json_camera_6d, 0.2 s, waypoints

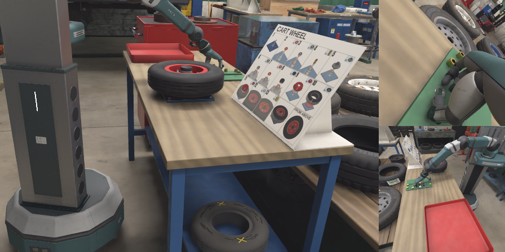R 127 -279 1858, -3 92 39, 95 -10 30, 12, tips 17 28 106, 17 66 107, 6 43 74. Base. Camera 1261, 5 -92 -39
{"arm": {"position": [0.127, -0.279, 1.858], "rotation": [-0.315, -0.380, 0.870, 0.949, -0.097, 0.301], "gripper": 0.012, "thumb": [0.017, 0.028, 0.106], "index": [0.017, 0.066, 0.107], "middle": [0.006, 0.043, 0.074]}, "base": [0.000, 0.000, 0.000]}

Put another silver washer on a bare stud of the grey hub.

{"arm": {"position": [0.127, -0.277, 1.859], "rotation": [-0.317, -0.381, 0.869, 0.948, -0.095, 0.304], "gripper": 0.009, "thumb": [0.017, 0.029, 0.106], "index": [0.017, 0.062, 0.108], "middle": [0.006, 0.043, 0.074]}, "base": [0.000, 0.000, 0.000]}
